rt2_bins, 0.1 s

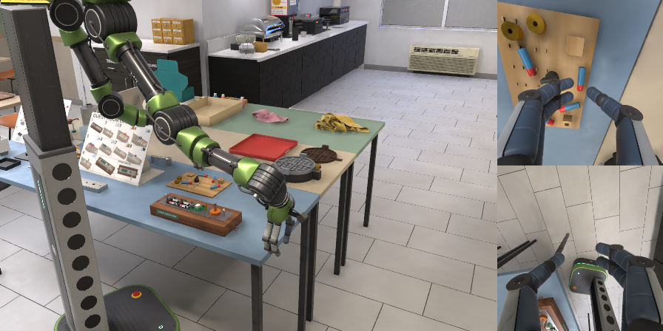R 281 -783 200, 0 0 -100, -95 -31 0, 46, tips 0 -32 145, 12 31 147, -12 31 147. L 546 103 68, 0 0 -100, 90 44 0, 18, tips 0 18 145, 12 -18 147, -12 -17 147. Base. Camera -400 -1577 902, 54 74 -40, 80 -59 -2

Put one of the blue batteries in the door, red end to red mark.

0 128 128 128 128 128 128 161 128 128 128 128 128 128 128 128 128 128 128 127 128 129 128 217 128 128 128 128 128 128 128 128 128 128 128 128
